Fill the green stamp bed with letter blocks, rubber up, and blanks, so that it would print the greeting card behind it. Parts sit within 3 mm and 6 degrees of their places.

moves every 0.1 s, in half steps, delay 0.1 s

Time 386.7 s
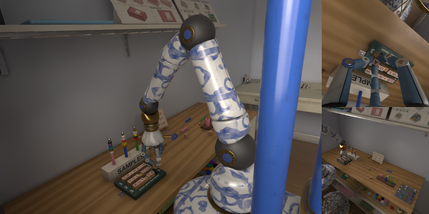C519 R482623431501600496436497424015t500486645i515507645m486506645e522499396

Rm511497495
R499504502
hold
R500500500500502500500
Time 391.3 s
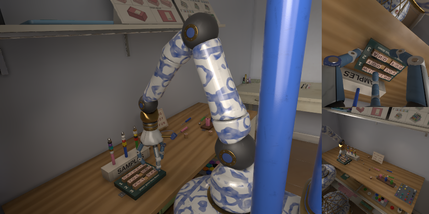C519 R481616429499600496436496423079t500452646i541524646m459524647e526497392

R497454497
R495450496503500500500
R497448495
R497446495
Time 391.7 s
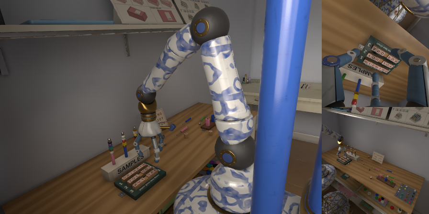C519 R481606428500600498436498423081t500451646i542524646m458524646e531495387

R492448494501500498500
R490450490
R490452487
R490452487502500501500
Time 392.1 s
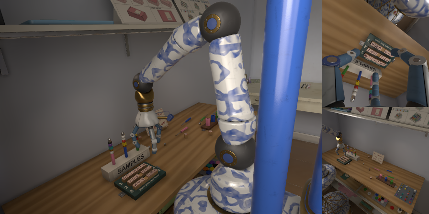C519 R479595426500600498436499423081t500451646i542524646m458524646e535494383

R490460490
R492474491
R493484492501500498500
R493486492
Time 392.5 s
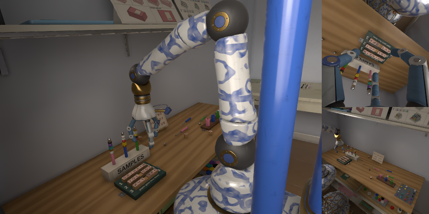C519 R477589424500600500436500424081t500451646i542524646m458524646e538494380

R495488493
hold
hold
hold
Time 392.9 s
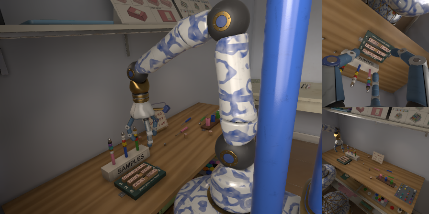C519 R476588424500600500436500423081t500451646i542524646m458524646e538494380

hold
hold
hold
hold
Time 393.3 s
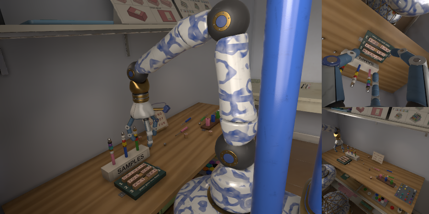C519 R476588424500600500436500423081t500451646i542524646m458524646e538494380

hold
hold
hold
hold
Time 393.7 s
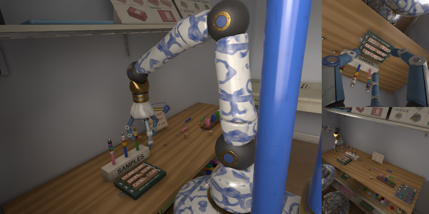C519 R476588424500600500436500423081t500451646i542524646m458524646e538494380

done
